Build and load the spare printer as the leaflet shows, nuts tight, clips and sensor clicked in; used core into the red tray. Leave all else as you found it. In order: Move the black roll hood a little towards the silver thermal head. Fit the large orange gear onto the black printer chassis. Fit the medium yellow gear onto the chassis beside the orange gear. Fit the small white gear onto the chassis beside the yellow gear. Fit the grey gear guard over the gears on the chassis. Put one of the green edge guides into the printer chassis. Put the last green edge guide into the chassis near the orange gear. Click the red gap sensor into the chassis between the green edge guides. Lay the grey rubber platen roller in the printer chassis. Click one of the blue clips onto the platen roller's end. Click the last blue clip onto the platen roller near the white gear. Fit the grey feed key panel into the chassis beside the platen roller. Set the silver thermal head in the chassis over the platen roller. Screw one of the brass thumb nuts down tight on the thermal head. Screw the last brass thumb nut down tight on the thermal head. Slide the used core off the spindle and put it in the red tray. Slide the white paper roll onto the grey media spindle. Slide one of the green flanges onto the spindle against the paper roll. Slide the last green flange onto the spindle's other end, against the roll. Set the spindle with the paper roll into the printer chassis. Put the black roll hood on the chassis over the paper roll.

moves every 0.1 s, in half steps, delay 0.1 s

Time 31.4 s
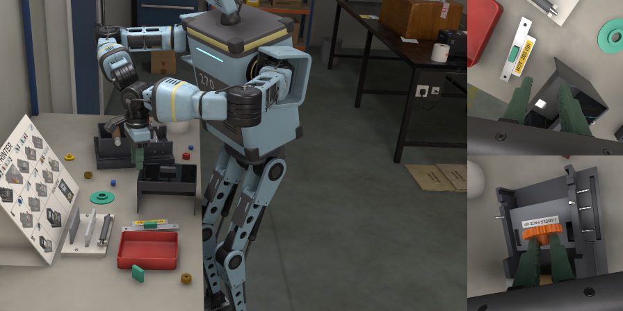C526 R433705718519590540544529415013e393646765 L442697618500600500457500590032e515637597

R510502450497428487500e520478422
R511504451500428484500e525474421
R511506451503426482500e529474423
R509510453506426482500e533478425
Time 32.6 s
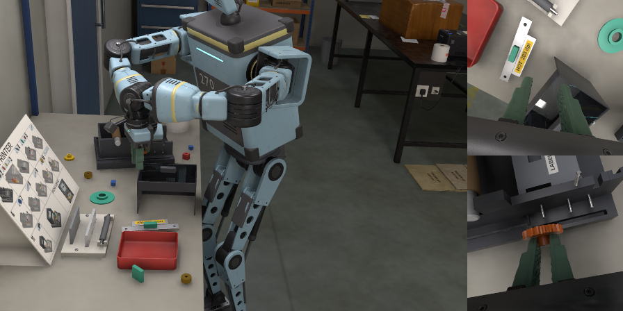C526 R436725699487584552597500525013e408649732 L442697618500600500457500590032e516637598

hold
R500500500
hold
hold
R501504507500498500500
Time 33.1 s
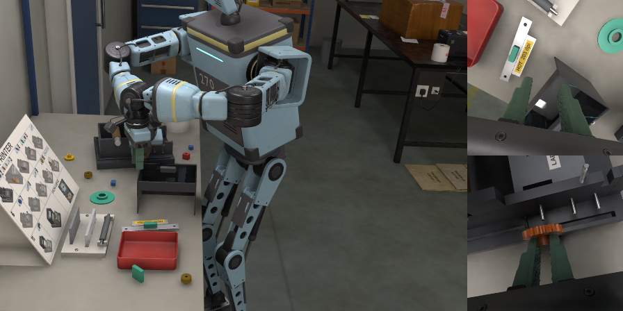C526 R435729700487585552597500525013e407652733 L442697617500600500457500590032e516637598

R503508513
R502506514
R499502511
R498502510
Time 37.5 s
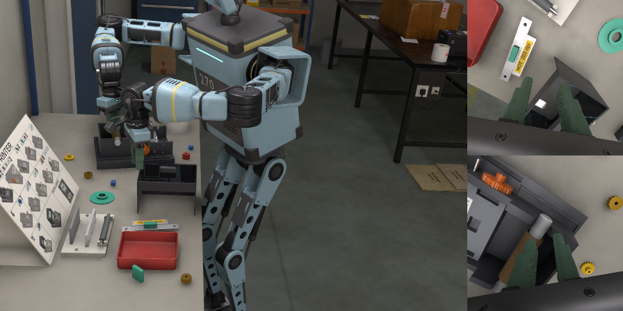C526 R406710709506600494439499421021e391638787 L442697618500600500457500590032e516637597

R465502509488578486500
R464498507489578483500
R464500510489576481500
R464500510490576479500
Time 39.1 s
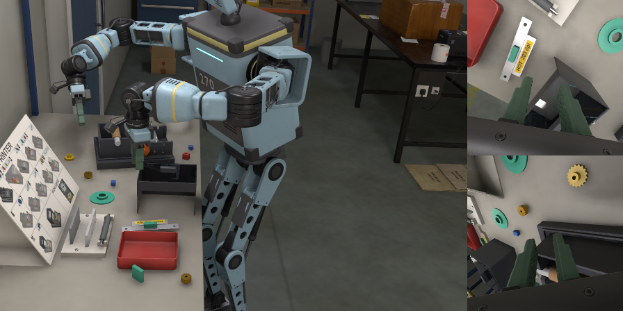C526 R377710717523580444486560579021e398647814 L442697618500600500457500590032e516637598

R467512510501558446500
R467516507501556446500e500512497
R467522507502554443500e499514493
R468528509502554441500
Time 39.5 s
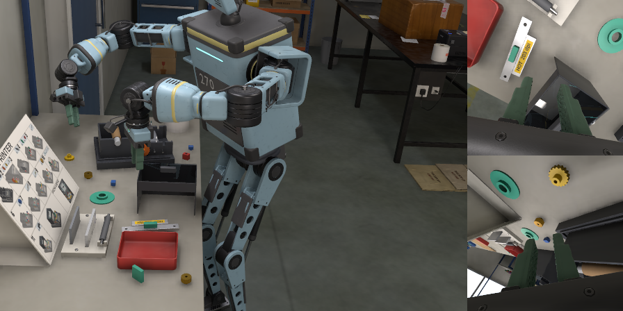C526 R369713719527570433544553573021e399650814 L442697618500600500457500590032e516637598

R471540509503550439500
R471550506503548439500e503554479
R475562505503542442500e508570475
R483572504504536449500e509572471
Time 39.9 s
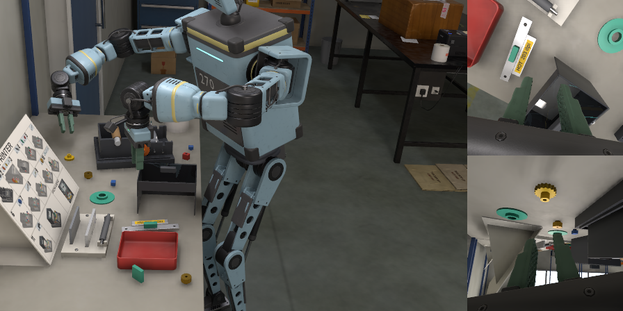C526 R363722720530558424585520549021e399658811 L442697617500600500457500590032e516637598

R490558503501524465500e508556475
R496526501500510484500
hold
R500500500
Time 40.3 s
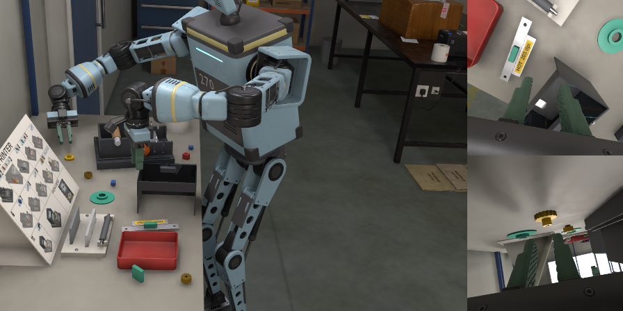C526 R361732721531552421593499536021e400669806 L442697618500600500457500590032e516637597

hold
R505508490501500502505
R515520474e506524492
R520528465e511536485
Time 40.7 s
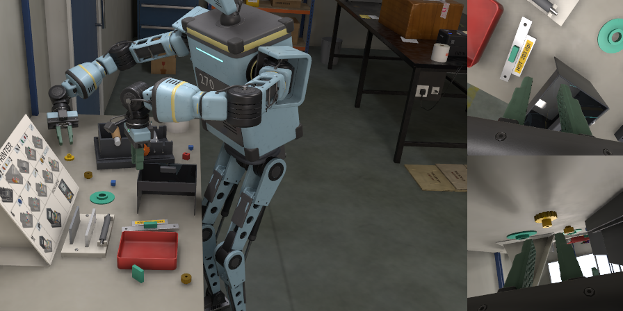C526 R362733720530553421593500536026e400669805 L442697618500600500457500590032e516637598

R518528466e510530484
R512520471500502500500
R512520474
R507512481
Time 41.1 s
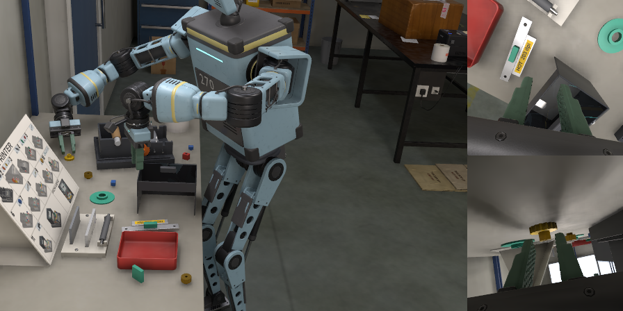C526 R365739713530553421594500535026e402676802 L442697618500600500457500590032e516637597

hold
hold
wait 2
R500500500500500500474
hold
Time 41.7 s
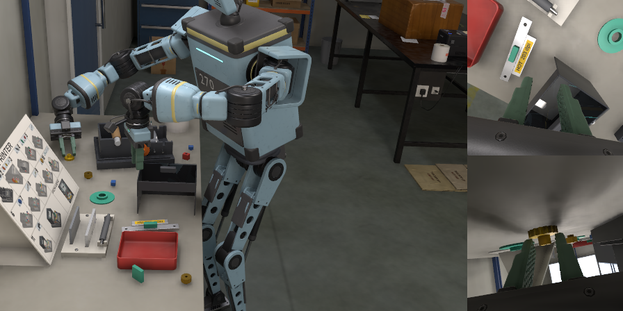C526 R366740711530553421594500535026e402677800 L442697618500600500457500590032e516637597

hold
hold
R500494500
R502466499500498503500
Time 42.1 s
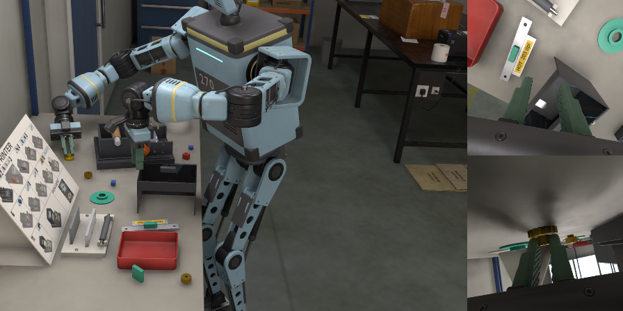C526 R366740711530553421594500535013e402677800 L442697618500600500457500590032e516637597

R503432500501496507500
R506404500498486520500
R513396500497476534500
R519402497496466548500
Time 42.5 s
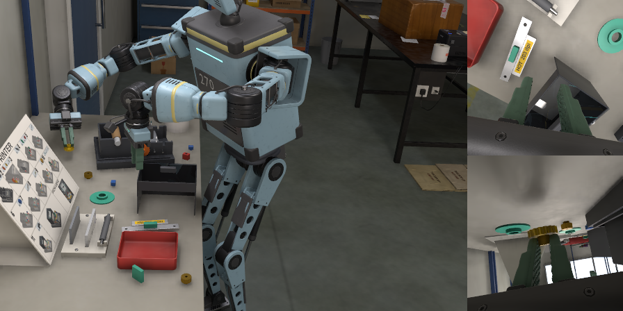C526 R367727711529555422592507540013e401670806 L442697618500600500457500590032e516637597

R525420495497458558500e494448524
R530444495497452561500
R533464496498448559500
R536480496498446559500
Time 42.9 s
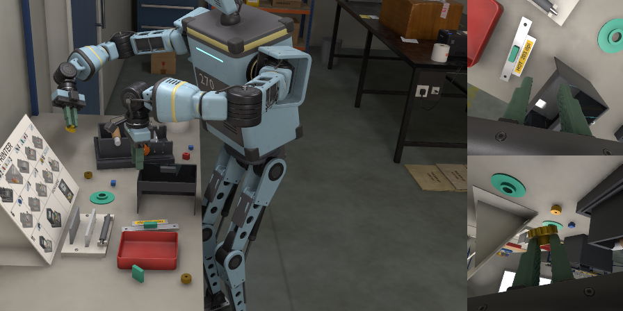C526 R373709710527567430560545566013e399659812 L442697617500600500457500590032e516637598

R536484493498444557500
R537490494500442555500
R539494493500440552500
R539498493500438550500e492486488
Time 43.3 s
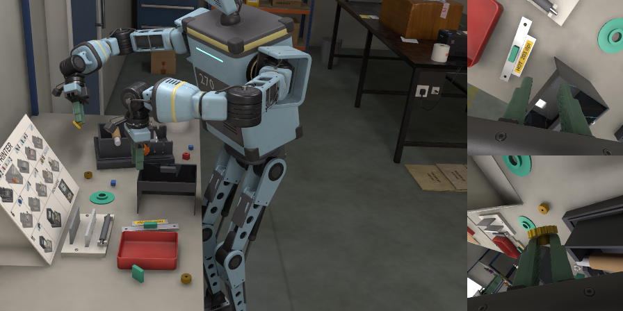C526 R380706709524576439512560579013e399657812 L442697618500600500457500590032e516637598

R537498494502436548500
R539500496503434547500
R540502495504434544500
R539502493504432541500
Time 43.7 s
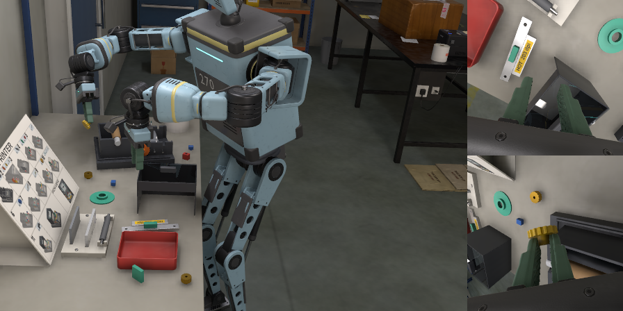C526 R389705707520586452446550568013e397654808 L442697618500600500457500590032e516637598

R537502494504432539500
R537502494504430536500e490490469
R537502494506428535500e490486467
R540502495509426532500
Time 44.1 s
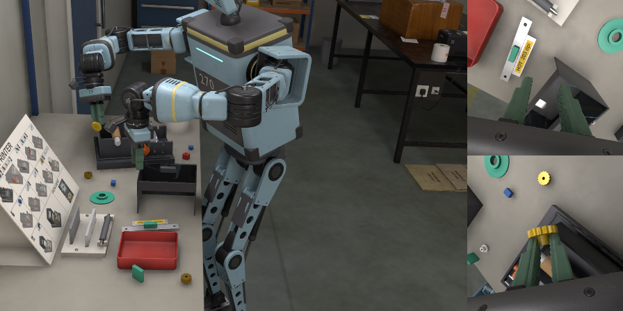C526 R396706706516591463411530535013e395653803 L442697618500600500457500590032e516637598

R540502495509426529500
R539502496509426526500
R537500494509424523500
R539500493510424521500e491486452
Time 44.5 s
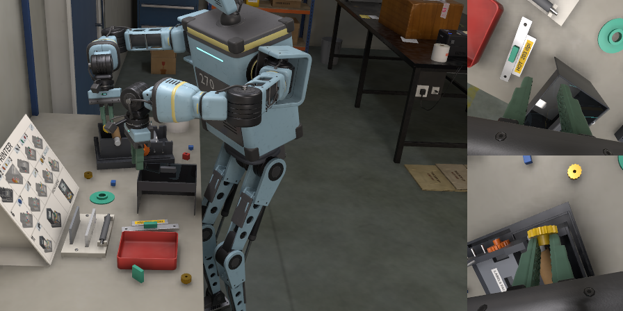C526 R405706705512597477402508482013e393652795 L442697617500600500457500590032e516637598

R540502495511424519500e493484451
R539500496513422515500e496488449
R537500494513422512500e497488444
R537502494515422511500
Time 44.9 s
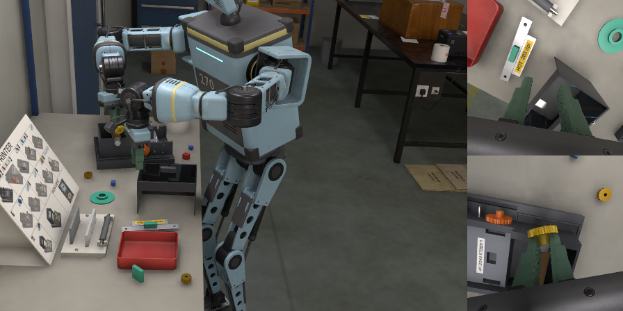C526 R413706704507599491427499431013e392649784 L442697618500600500457500590032e516637598

R540500495515422508500
R540498495517422504500
R539500496517422501500
R539500496517422499500
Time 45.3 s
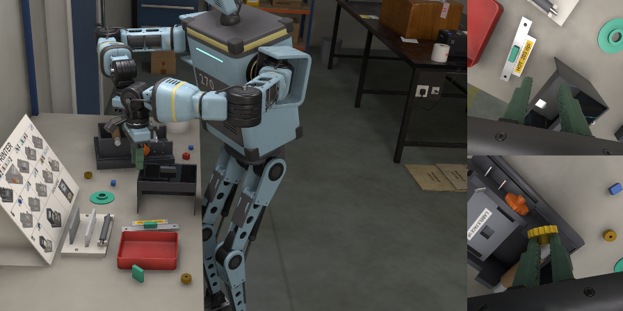C526 R422706703502600505478505403013e392647772 L442697618500600500457500590032e516637597

R537500494520422496500e512488440
R537502494520422493500e515488437
R537502494521422490500
R539504496521424487500
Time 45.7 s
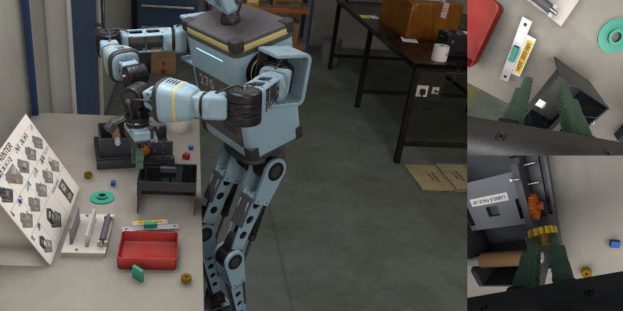C526 R431706702497598521543520412013e395645756 L442697617500600500457500590032e516637598

R537502494522424486500e523496441
R539506496524424482500e526478438
R535508494524426479500e528476440
R535512494525428476500e529480441
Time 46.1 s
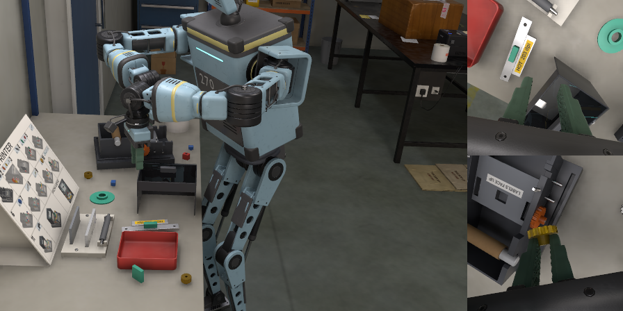C526 R438707701493594533581525448013e399643746 L442697618500600500457500590032e516637598

R533518496526430475500e531496444
R526538499525430474500e531524453
R520560504525436474500
R510572512519454479500
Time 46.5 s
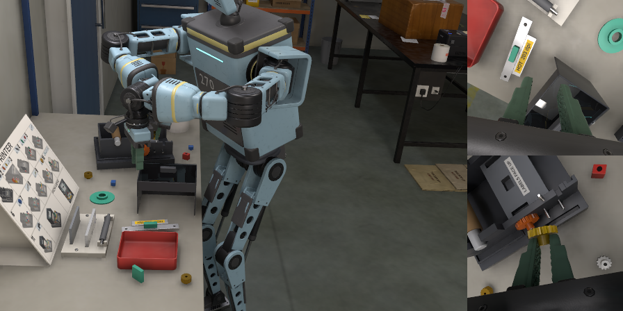C526 R445714700488587547599510508013e407646732 L442697617500600500457500590032e516637597

R503572516511472485500
R498566520505486493500
R497556518
R496532511
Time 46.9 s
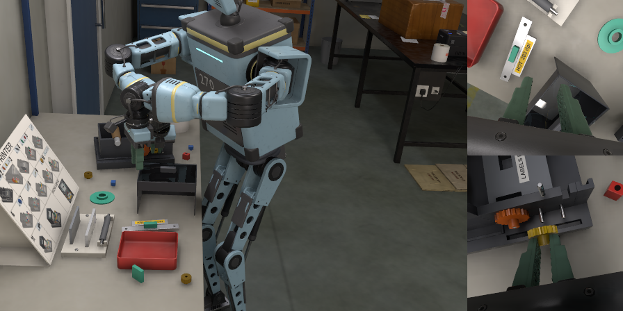C526 R446727703486585552597500526013e408654732 L442697618500600500457500590032e516637597

hold
R500500500
hold
hold
R498500504
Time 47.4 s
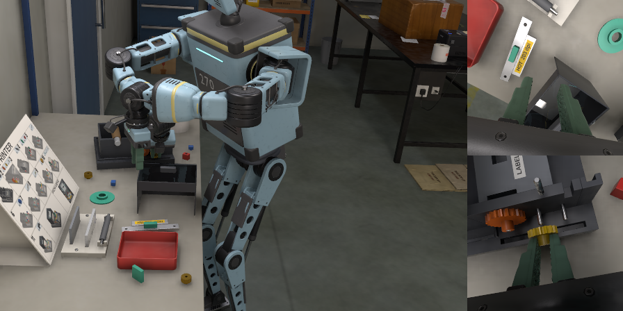C526 R446731705486585551596500526013e408656733 L442697617500600500457500590032e516637597

R497500508
R496502511
R498504510
R498502510
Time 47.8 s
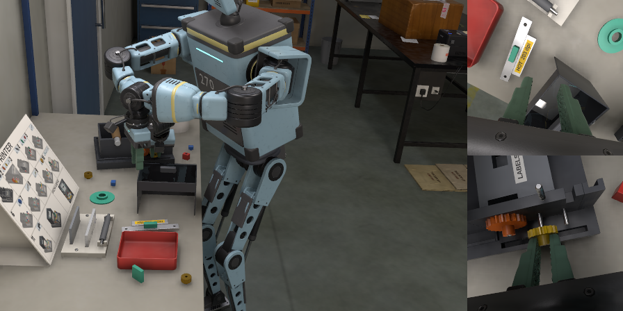C526 R445732706486585551596500526013e408656734 L442697618500600500457500590032e516637597

R499500508
R500500506
hold
hold
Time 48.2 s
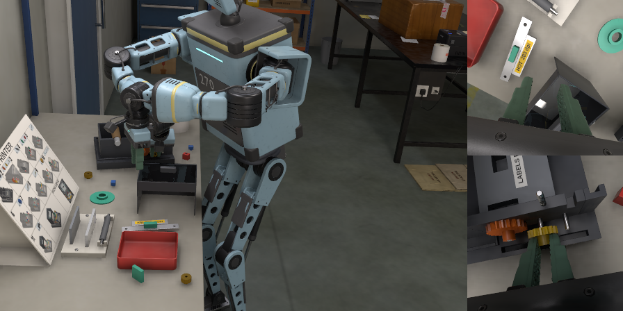C526 R445732708486585551596500526013e407656735 L442697618500600500457500590032e516637597

R500500500
hold
R498500507e495492504
R498500513
R496500514
R496500514499500498500
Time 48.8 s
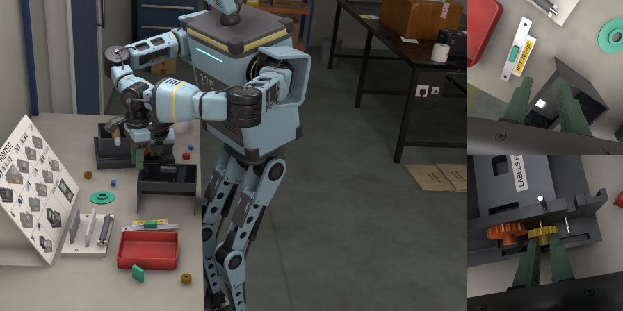C526 R445732709486585551596500526013e406655735 L442697617500600500457500590032e516637597

R496500511
hold
hold
R500500503503500500510 L500500500500500500494
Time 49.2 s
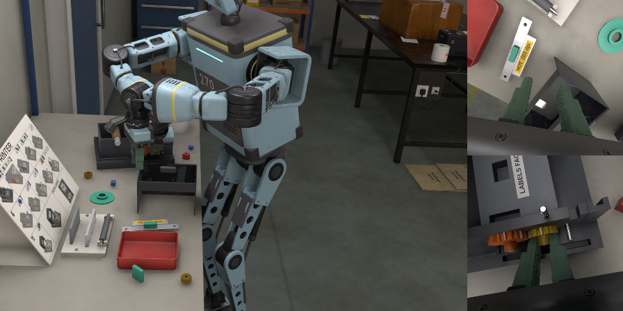C526 R444732711487585550596500526013e405655737 L442697617500600500457500590032e516637597

R500500503503500500508
R500500500500500500500
hold
hold
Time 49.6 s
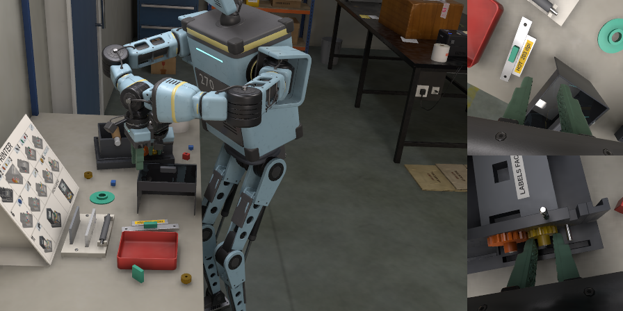C526 R444732711487585551596499526021e405655737 L442697617500600500457500590032e516637597

hold
R500498497
R506482482
R508462467500502500500
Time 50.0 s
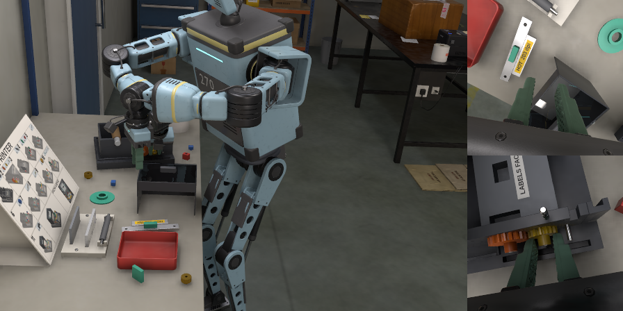C526 R444731711487585551596499526021e405655737 L442697617500600500457500590026e516637597

R498436470497506503500
R481418484492514506500 L501500504500500497500
R448430497483532514500e466442547 L504498533501506489500
R417454505473550521500e456448574 L510500565502512477500
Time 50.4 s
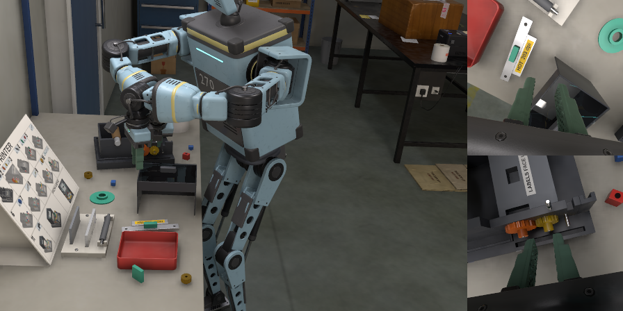C526 R443719705487586549598502521021e404648736 L442697618501600500457500590026e515637598

R400468509468560522500e454460591 L516500589502516469500
R397472509470562520500e461470596 L519498602504516465500
R400470506470564517500e470474594 L521494608506518464500
R401468508470564515500e478478592 L522496610507518462500
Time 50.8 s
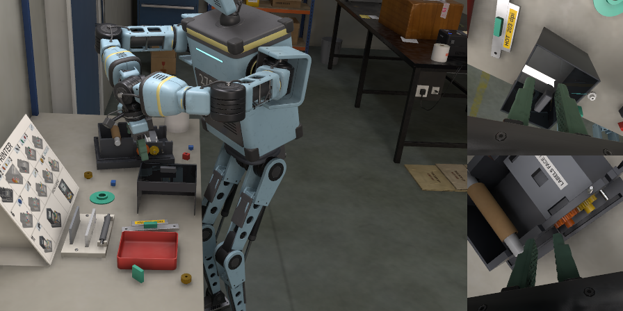C526 R423710707491593535596517477021e395639755 L445697635521598501468506595026e503636603

R401470508472566511500e483486588 L521500608509518461500
R399468508472566508500e489488580 L520502607510516462500e425500564
R401472508474566504500 L520516604511516464500e429504568
R403468506474566504500 L516528596511514467500e436510573
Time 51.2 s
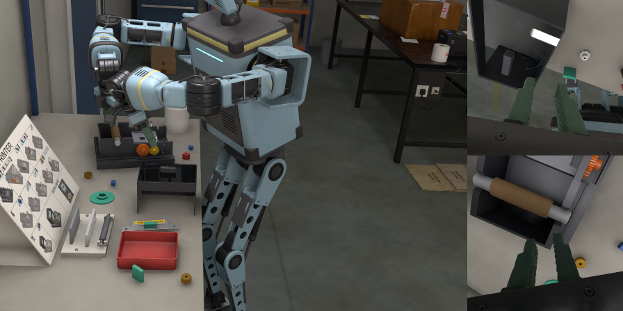C526 R402704708496598517571515431021e392635774 L450697659548587502483507598026e486638616

R413472506477558501500 L515558582511512470500e445536568
R429478506483548499500 L512578563509508477500e460558558
R460488502490528498500 L509594542508506485500e474572546
R486494499 L504596526505504493500e486566539
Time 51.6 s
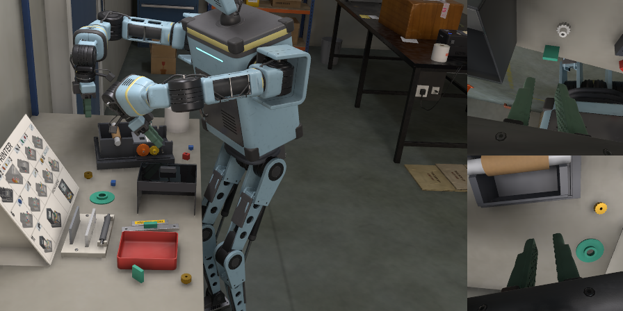C526 R383698710500600502534502406021e392635785 L453708677567574503493502600026e474645631

L505592515503502495500e490562532
L502574509e494550526
L501544504e497528515
L498514501500500500500e500506506
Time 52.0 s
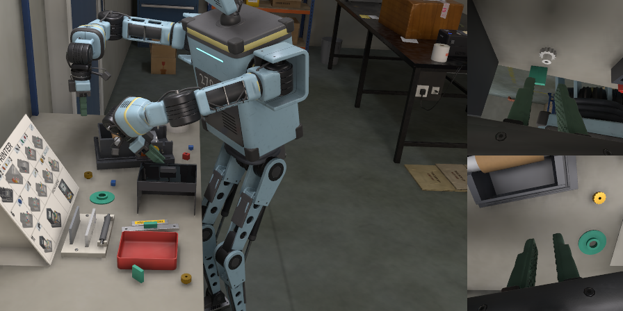C526 R381697710500600500530500405021e392635786 L454727681571570504495500600026e472658638

hold
hold
L500498500
hold
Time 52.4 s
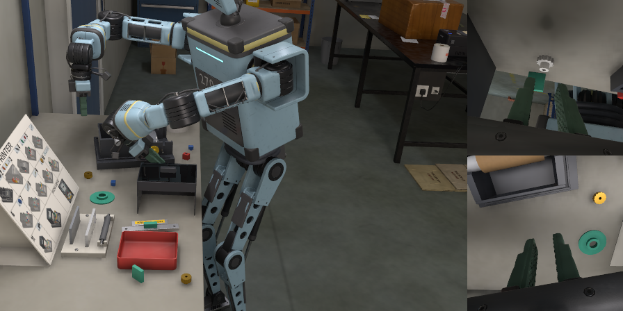C526 R381697710500600500531500405021e392635786 L454729681571570504495500600026e472659639

L510510499
L526526499
L536536499
L533532498
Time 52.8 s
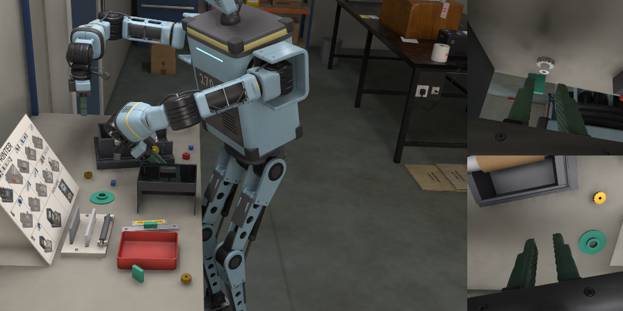C526 R381697710500600500531500405021e392635786 L456732681571570504495500600026e473660638

L528528499
L524524501
L517516501
hold
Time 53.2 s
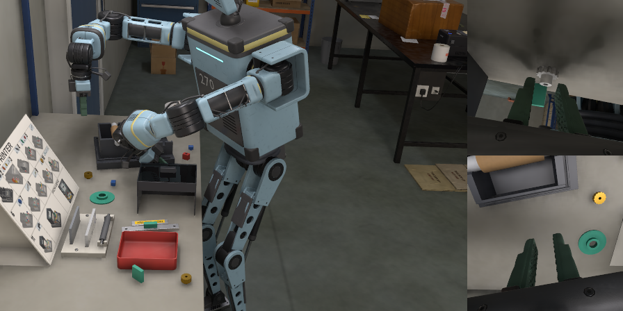C526 R381697710500600500531500405021e392635786 L463738681571570504495500600026e475664635

L503502500
hold
L500500500
L499500498500500500474
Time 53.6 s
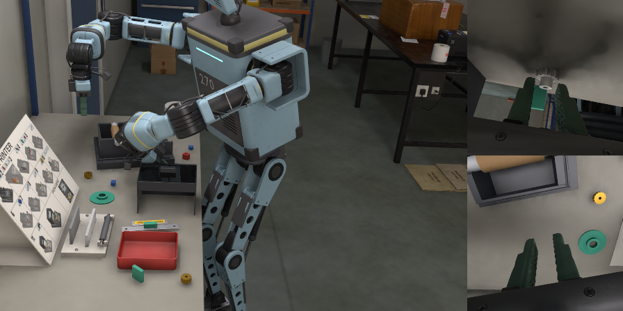C526 R381697710500600500531500405021e392635786 L464739681571570504495500600026e476665634

hold
L500500500
hold
L500484500501500504500
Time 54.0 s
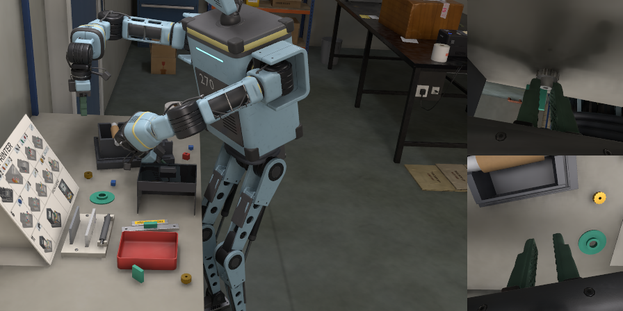C526 R381697710500600500531500405021e392635786 L464739681571570504495500600014e476665634

L497456500505502509500
L493442495513506518500e515450456
L489446491524510532500e530448440
L487458488529512541500
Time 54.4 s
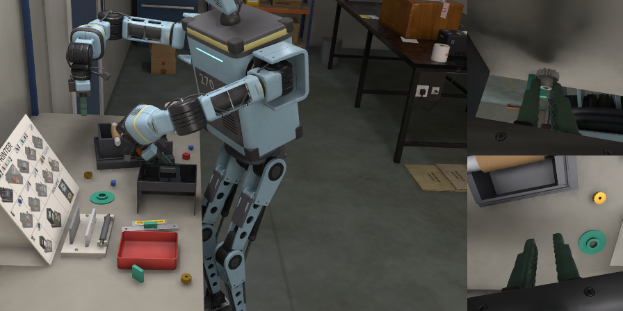C526 R381697710500600500531500405021e392635786 L463731681565575505498495600013e477658629

L486468486529514546500
L485476489527516548500
L485478489527518548500
L484478487525518547500
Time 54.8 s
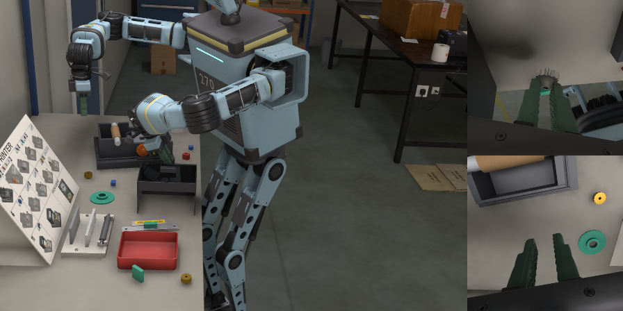C526 R381697710500600500531500405021e392635786 L460724678538591518513476596013e489652615

L484476487522518550500
L482476489520518551500e572492455
L484476490520518551500
L482474489517516551500
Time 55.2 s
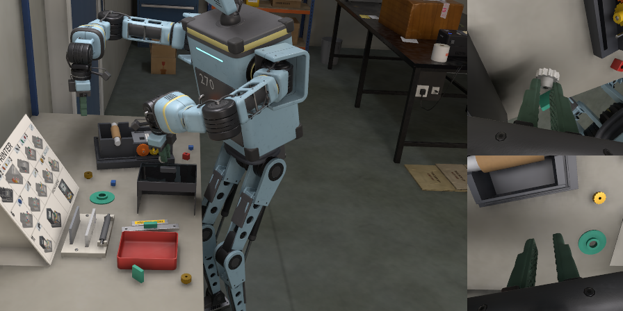C526 R381697710500600500531500405021e392635786 L456719676506595530537470588013e503650604

L484474487513516552500
L484472487511516553500
L485470489511516553500
L487470488509516553500
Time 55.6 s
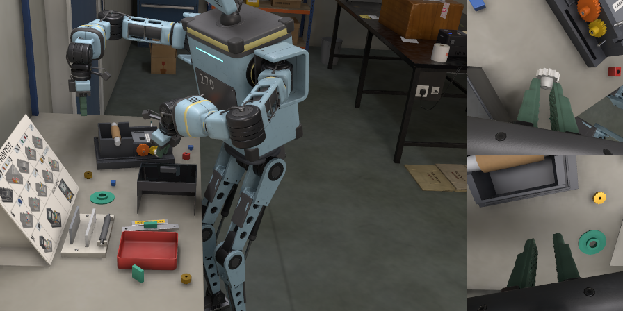C526 R381697710500600500531500405021e392635786 L453713673474587541558480579013e520652597

L487472488506512550500
L491480492506508537500
L495490497503504519500
R500500500
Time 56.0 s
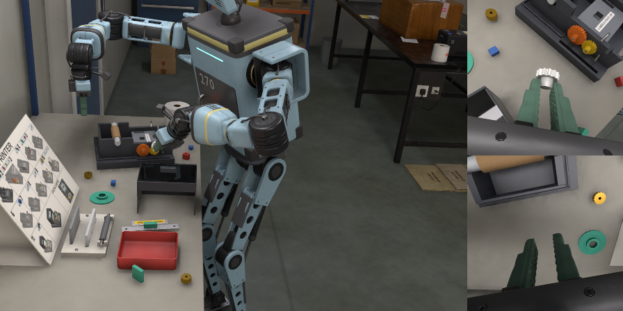C526 R381697710500600500531500405021e392635786 L450707671450572549570499572013e535654594

hold
hold
hold
B500500499
B498502492
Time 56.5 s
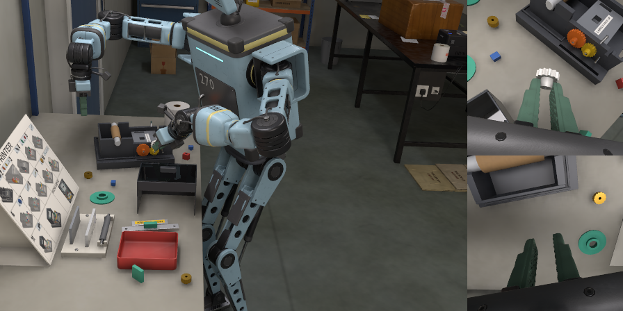C526 R381697710500600500531500405021e392635786 L450706671449570549570501571013e535655594

B494506480
B490510465
L504500499 B486513452
B484517441
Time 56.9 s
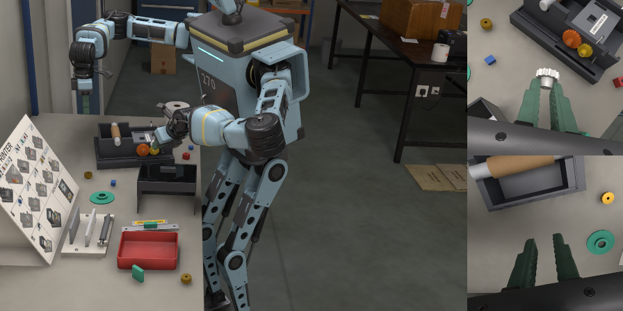C526 R383697717500600500525500403021e398635792 L449707674452571552574500567013e530655593

B482519434
B481520429
B480521427
B481521428
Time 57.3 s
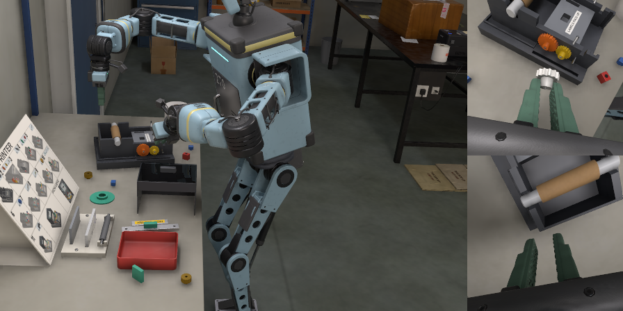C526 R393697740500600500506500400021e422635811 L450707685463571560586500552013e514655590

B482519433
B484517441
B487514451
B490510463
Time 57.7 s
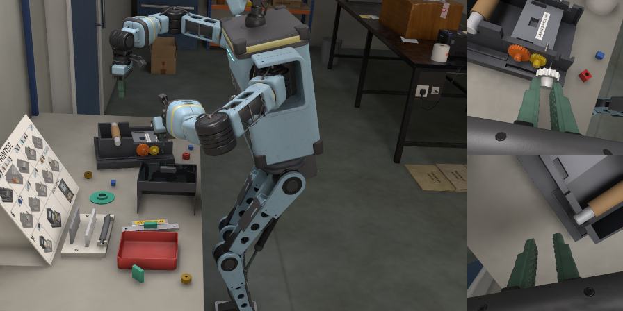C526 R409697761500600500486500401021e451635825 L453707696476571567594500533013e496655590

B494506477
hold
hold
hold
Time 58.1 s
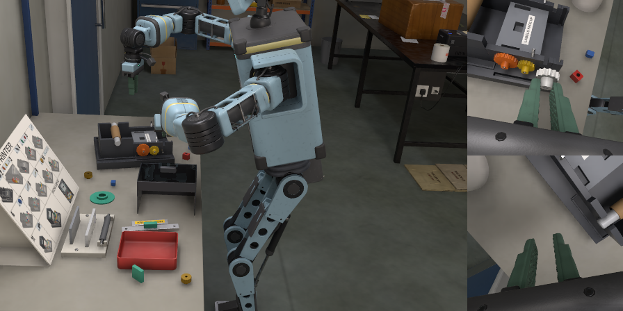C526 R416697768500600500478500402021e463635829 L455707700481571568597501526013e489655591

hold
hold
L503532503
L501566507
